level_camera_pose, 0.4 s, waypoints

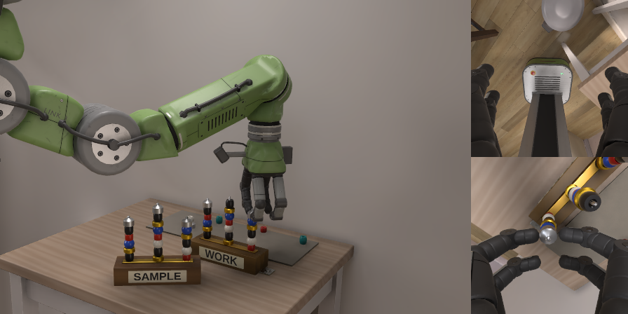R 57 335 925, 0 100 -1, -22 1 98, 20, tips 18 -18 130, 18 18 131, -18 19 130, -18 -19 130. L -562 266 1033, 0 100 0, 98 0 18, 126, tips 18 74 147, 18 -74 147, -18 -74 147, -18 74 147. Base. Camera 1253, 1 23 97, 100 -3 0
R514584481500600499478501598020t500500500i500500500m500500500r500500500 L360567508500600500598500518126t500500500i500500500m500500500r500500500 B500500500

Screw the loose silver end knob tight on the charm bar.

R514584483501600500450501587000t500506497i500489495m500489495r500511495
